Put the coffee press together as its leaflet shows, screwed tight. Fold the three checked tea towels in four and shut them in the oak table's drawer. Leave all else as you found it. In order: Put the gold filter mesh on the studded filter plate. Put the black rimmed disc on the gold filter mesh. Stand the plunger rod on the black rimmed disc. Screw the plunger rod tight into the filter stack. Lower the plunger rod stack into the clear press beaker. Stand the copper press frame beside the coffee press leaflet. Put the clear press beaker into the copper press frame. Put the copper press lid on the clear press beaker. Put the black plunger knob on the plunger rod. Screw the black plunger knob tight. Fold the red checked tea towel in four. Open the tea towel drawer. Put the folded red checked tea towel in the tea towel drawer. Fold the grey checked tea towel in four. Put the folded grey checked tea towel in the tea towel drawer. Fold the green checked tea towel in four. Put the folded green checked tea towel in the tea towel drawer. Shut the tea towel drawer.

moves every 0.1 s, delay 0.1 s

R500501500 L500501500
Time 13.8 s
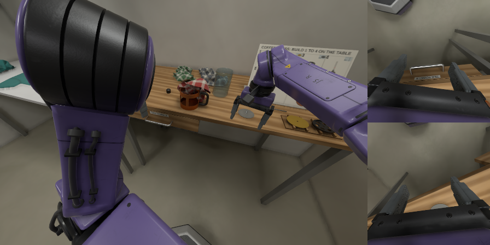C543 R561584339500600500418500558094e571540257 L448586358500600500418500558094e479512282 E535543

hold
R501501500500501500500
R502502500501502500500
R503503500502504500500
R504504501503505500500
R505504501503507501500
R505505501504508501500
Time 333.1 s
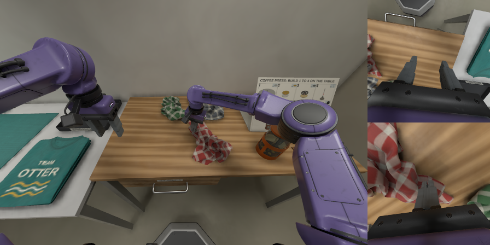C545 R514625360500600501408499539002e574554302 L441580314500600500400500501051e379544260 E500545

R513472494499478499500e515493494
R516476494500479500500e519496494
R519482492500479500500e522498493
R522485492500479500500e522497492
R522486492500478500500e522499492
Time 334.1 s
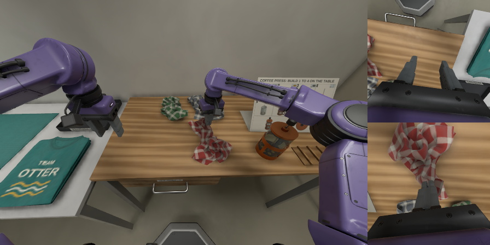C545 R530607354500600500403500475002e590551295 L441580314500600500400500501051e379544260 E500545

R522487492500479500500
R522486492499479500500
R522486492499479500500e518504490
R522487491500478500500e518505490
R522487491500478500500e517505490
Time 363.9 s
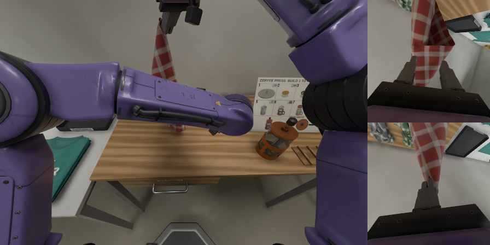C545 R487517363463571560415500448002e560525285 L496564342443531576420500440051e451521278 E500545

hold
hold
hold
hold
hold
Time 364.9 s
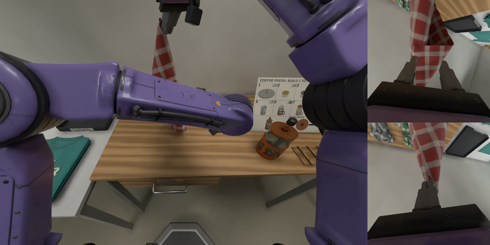C545 R487517363463571560415500448002e560525285 L496564342443531576420500440051e451521278 E500545

hold
hold
hold
hold
hold
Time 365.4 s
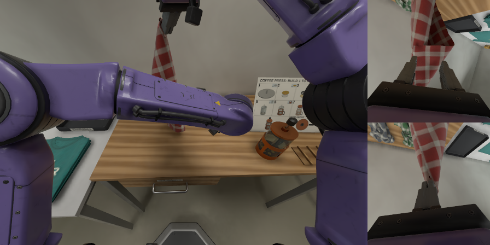C545 R487517363463571560415500448002e560525285 L496564342443531576420500440051e451521278 E500545

hold
hold
hold
hold
hold
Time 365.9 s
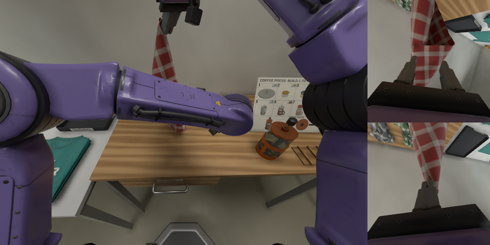C545 R487517363463571560415500448002e560525285 L496564342443531576420500440051e451521278 E500545

hold
hold
hold
R500501500500500501500
R499501500499502502500
R499501499498505504500
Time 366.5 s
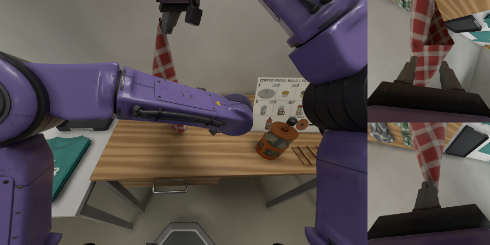C545 R487517363463571560415500448002e560525285 L496564342443531576420500440051e451521278 E500545

R499500499496507506500
R498500499495510508500
R498500499494512510500
R498501499493514512500
R498500499492515514500
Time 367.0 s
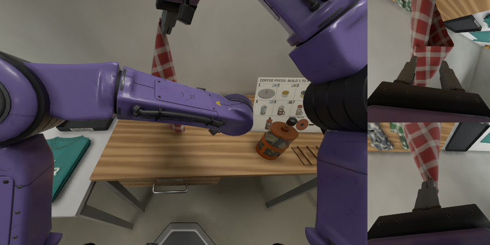C545 R486517363463571560410489458002e560525284 L496564342443531576420500440051e451521278 E500545

R498500499491516514500
R498500499491516514500
R497500499491517514500
R498500499492517514500e498499499
R498499499492517514500
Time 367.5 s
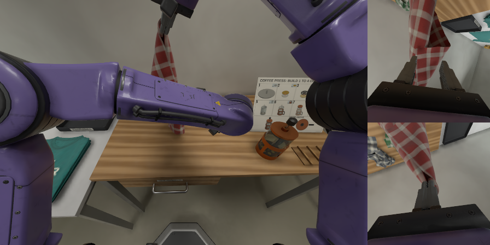C545 R485517362463571560408464486002e559523283 L496564342443531576420500440051e451521278 E500545

R498500500492517514500
R498500500491517515500
R498500500491517515500
R498499500491516515500
R499499500492516514500
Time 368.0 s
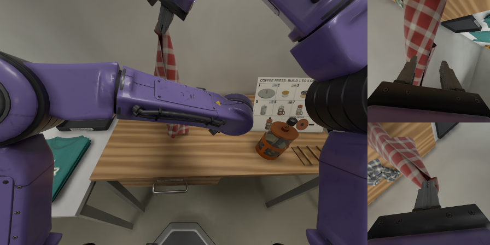C545 R485516362463571560418445514002e558523282 L496564342443531576420500440051e451521278 E500545

R499499501492517514500
R499499501491517514500
R498499501491517514500
R498499500491516514500
R498499501492515513500
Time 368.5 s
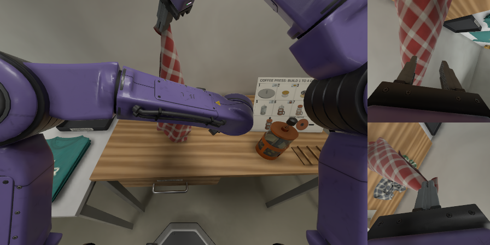C545 R484516363463571560438433541002e555522280 L496564342443531576420500440051e451521278 E500545

R499499501493514512500
R499499501494512510500
R499500500495510509500e499500501
R499500500496508506500
R500501500498505504500
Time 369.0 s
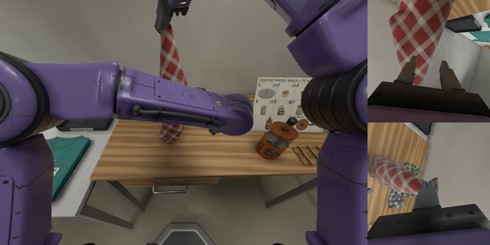C545 R483515363463571560459429558002e553521280 L496564342443531576420500440051e451521278 E500545

R500500500499503502500
hold
hold
hold
hold
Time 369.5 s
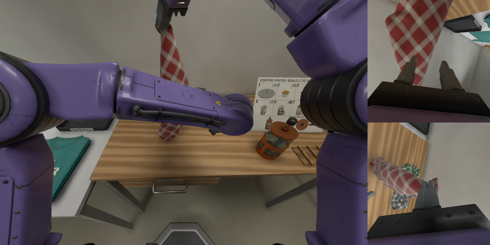C545 R483515363463571560463429560002e553521280 L496564342443531576420500440051e451521278 E500545

R500501500
hold
hold
hold
hold
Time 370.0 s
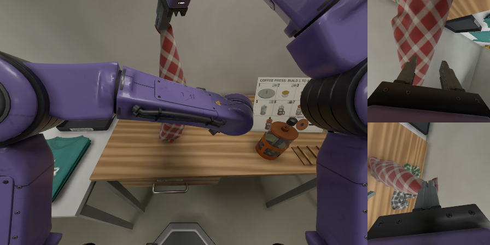C545 R483515363463571560462429560002e553521280 L496564342443531576420500440051e451521278 E500545

hold
hold
hold
hold
hold
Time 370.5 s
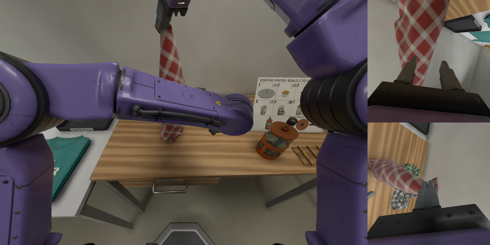C545 R483515363463571560462429560002e553521280 L496564342443531576420500440051e451521278 E500545

hold
hold
hold
hold
hold
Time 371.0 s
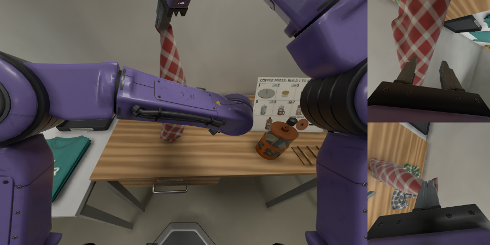C545 R483515363463571560462429560002e553521280 L496564342443531576420500440051e451521278 E500545

hold
hold
hold
hold
hold
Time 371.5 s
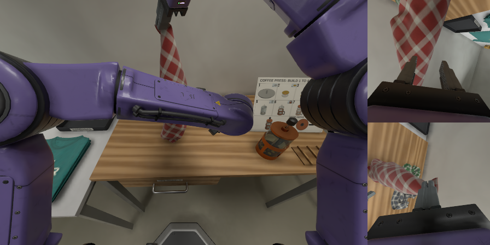C545 R483515363463571560462429560002e553521280 L496564342443531576420500440051e451521278 E500545

hold
hold
hold
hold
L498500500500501500500
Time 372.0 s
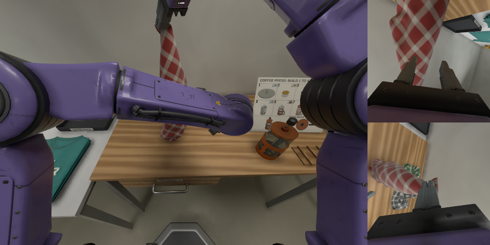C545 R483515363463571560462429560002e553521280 L496564342443531576420500440051e451521278 E500545

L496500499501503500500e493495496
L492500498501507500500e484491493
L489500497501511500500
L484500496501514500500
L481500497501517500500
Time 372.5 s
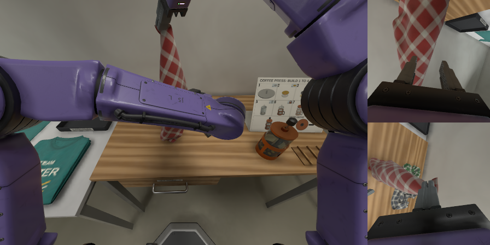C545 R483515363463571560463429560002e553521280 L493564342450530581415501447051e446519277 E500545

L478500497501519500500
L477500498501521500500e431517507
L476500498501523501500e426526506
L476500499502523501500e424534503
L477499500502524501500e425539497
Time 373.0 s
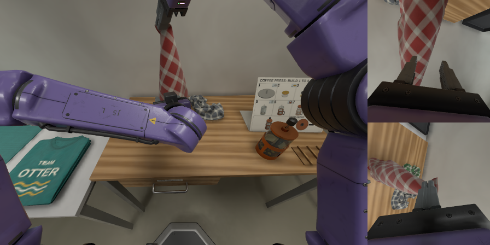C545 R483515363463571560463429560002e553521280 L484563340477529593403501475051e420523279 E500545

L478500501502523500500e427544490
L478500503501524500500
L479501504501523500500
L479501505502524500500
L480501505502524500500
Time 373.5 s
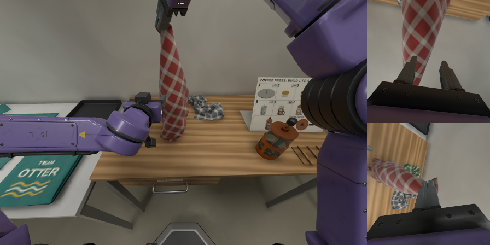C545 R483515363463571560462429560002e554521280 L474563341510527596401501510051e389542274 E500545

L480501506502524500500
L480501507501524500500
L481502509501524500500
L482502511501524499500
L482503512501524499500
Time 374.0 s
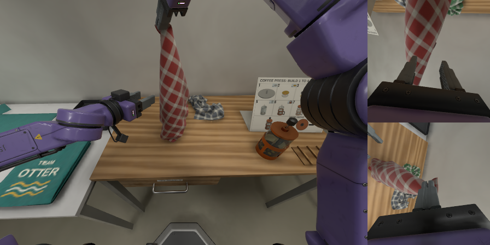C545 R483515363463571560462429560002e554521280 L466563344543525587411500545051e371562257 E500545

L482503512501524499500
L483502513501522499500
L485501513501520499500
L487501512502517499500
L490501510502515499500
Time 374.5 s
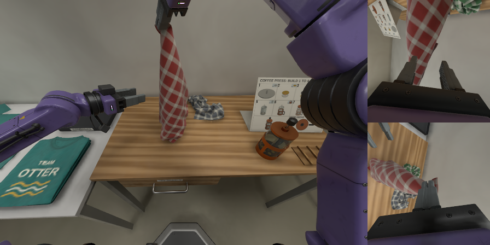C545 R483515363463571560462429560002e554521280 L459564350569524568430501571051e368569249 E500545

L493501507501511499500
L496501504501508500500
L499501502
hold
hold
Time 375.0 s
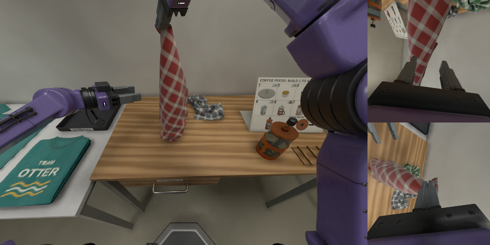C545 R483515363463571560462429560002e554521280 L456564352578522559440500580051e368570251 E500545

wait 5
L501500499
hold
hold
L500501500
hold
hold
R501501499 L501501500500501500500
R503500498500499500500 L502501500
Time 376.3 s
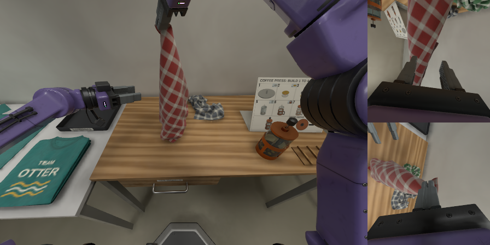C545 R483515363463571560462429560002e553521280 L456564352578522559440500580051e368570251 E500545

R505500496501498499500 L503501500500503499500
R507499494501497498500 L505501500500504499500
R509499492502497497500 L506501500500506499500
R511498491502497496500 L507502500500506500500
R512499491502496496500 L507502500500507499500
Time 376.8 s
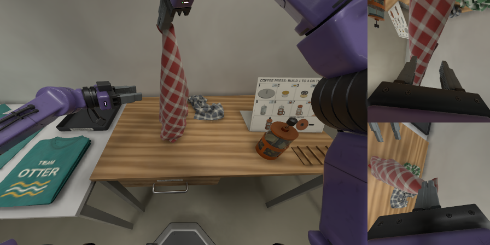C545 R485515361463571560459429558002e557520279 L457564352581522555444500583051e368569253 E500545

R513498490502495496500 L508502500501507499500
R513499490502495496500 L508502499501508499500
R513498490502495496500 L508501500501508499500
R513498490502495496500e517499498 L508501499500508499500
R512498489502495496500e516500498 L508501500500508499500
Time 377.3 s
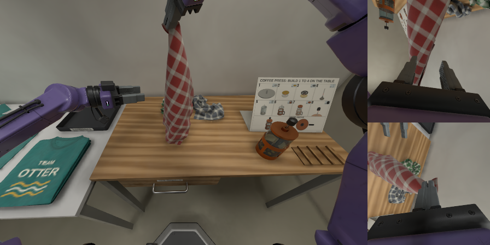C545 R491514357463571560451430552002e565518276 L461565352587520546453500588051e370569257 E500545

R512499490502496496500 L508501500500508499500
R513498490502496496500 L508501500501508499500
R513498490502495496500 L508502500501508499500
R512498489502495496500 L508502499501507499500
R512498490502495496500 L507502500500507499500
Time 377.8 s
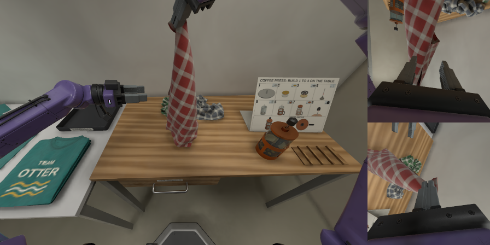C545 R496512353463571560444431546002e571518275 L464565352592519535464500593051e371568261 E500545

R512498490502496496500 L507501500500507499500
R511498491502496496500 L506501500500507499500
R509499492502496497500 L506502500500506500500
R507500495501497498500 L504502499500504500500
R504500497501498498500 L503501500
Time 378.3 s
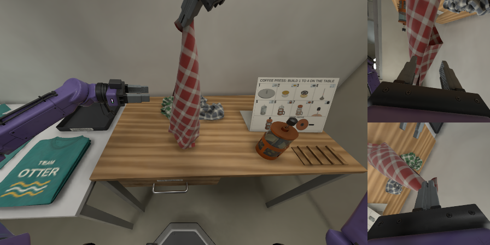C545 R501511349463571560437433540002e577518273 L467565352595518526474501597051e374568266 E500545

R502501498
L500501500500501500500
hold
hold
hold
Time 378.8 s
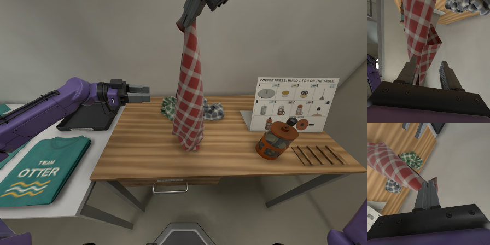C545 R502511348463571560436434539002e578518272 L468565352596518523476501597051e374568267 E500545

hold
hold
hold
hold
hold
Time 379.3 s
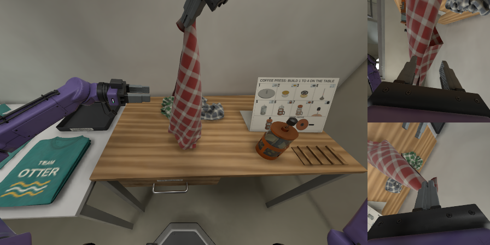C545 R502511348463571560436434539002e578518272 L468565352596518523476501597051e374568267 E500545

hold
hold
hold
hold
hold
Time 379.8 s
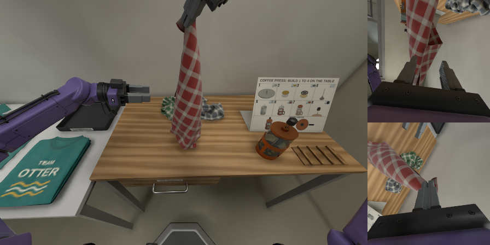C545 R502511348463571560436434539002e578518272 L467565352596518523476501597051e374568267 E500545

hold
hold
hold
hold
hold
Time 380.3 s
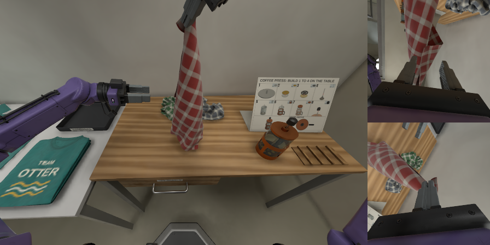C545 R502511348463571560436434539002e578518272 L467565352596518523476501597051e374568267 E500545

hold
hold
hold
hold
hold
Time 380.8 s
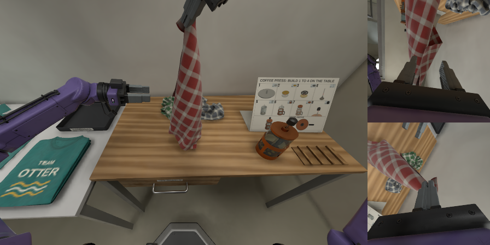C545 R502511348463571560436434539002e578518272 L467565352596518523476501597051e374568267 E500545

hold
hold
hold
hold
hold
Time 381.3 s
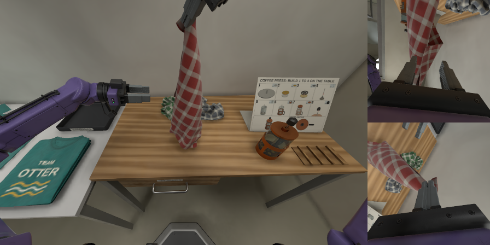C545 R502511348463571560436434539002e578518272 L467565352596518523476501597051e374568267 E500545

hold
hold
hold
hold
hold
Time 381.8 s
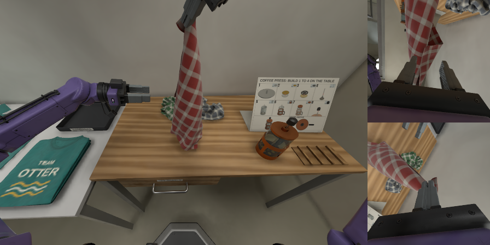C545 R502511348463571560436434539002e578518272 L467565352596518523476501597051e374568267 E500545

hold
hold
hold
hold
hold
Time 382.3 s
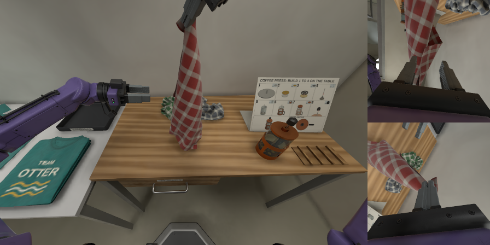C545 R502511348463571560436434539002e578518272 L467565352596518523476501597051e374568267 E500545

hold
hold
hold
hold
hold
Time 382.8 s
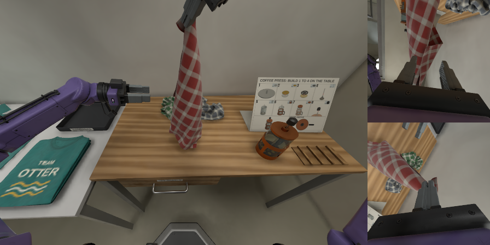C545 R502511348463571560436434539002e578518272 L467565352596518523476501597051e374568267 E500545

hold
hold
hold
hold
hold
hold
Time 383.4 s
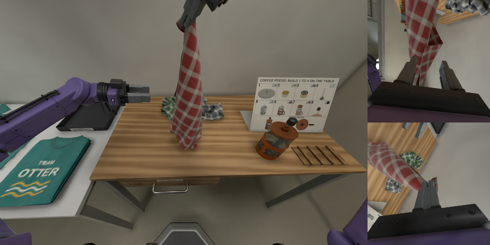C545 R502511348463571560436434539002e578518272 L467565352596518523476501597051e374568267 E500545

hold
hold
hold
hold
hold
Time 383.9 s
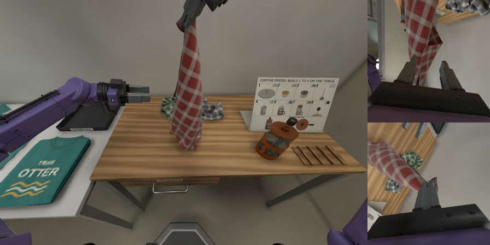C545 R502511348463571560436434539002e578518272 L467565352596518523476501597051e374568267 E500545

hold
L503500499500499500486
L506500499500498500500
L511500498500496500500
L515500498500494501500
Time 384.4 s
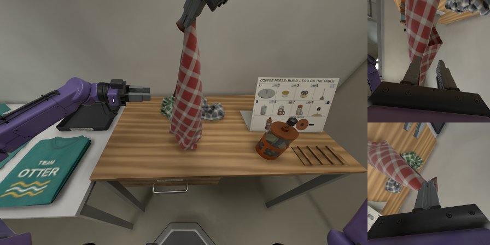C545 R502511348463571560436434539002e578518272 L468565352595518524475501597037e374568267 E500545

L520500498500493501500
L522501499500492501500
L523501500500491501500
L522501501500490501500
L522500502500490501500
